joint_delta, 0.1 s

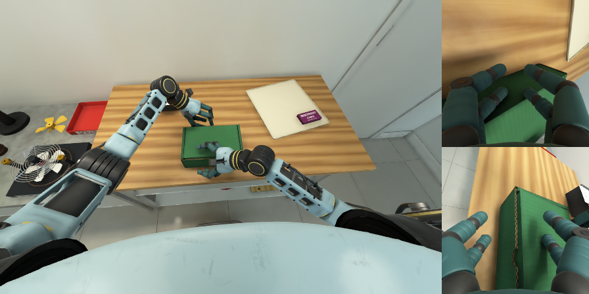R joints 0 30 -41 123 40 -47 33, 373 33 86, 35 75 -56, 87 -4 49, 71, tips 18 -44 131, 19 44 131, -19 47 131, -19 -44 131. L joints 46 10 -38 60 66 -81 110, 556 11 74, -4 -59 -81, -8 -80 59, 22, tips 19 19 131, 19 -19 131, -19 -19 131, -19 19 131. Torso joints 794. Base. Head -5 60. Camera 119 -6 617, 49 -4 -87, -9 -100 0

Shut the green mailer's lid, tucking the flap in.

R494500495485501518489501t500500500i500501500m500491500r500500500 L500500500499500500500501t500499500i500500500m500500500r500500500 B500500500
